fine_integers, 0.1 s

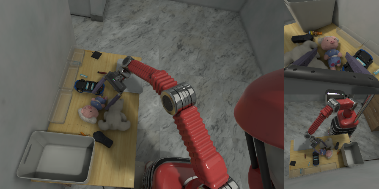R 496 533 82, -51 55 -67, 74 68 -1, 123. Camera -35 414 1043, 53 -11 -84, 4 -99 16
49591,53261,8234,-9410,-21376,-4141,12300

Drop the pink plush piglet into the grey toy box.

48065,54930,5508,-9400,-21383,-4141,11983
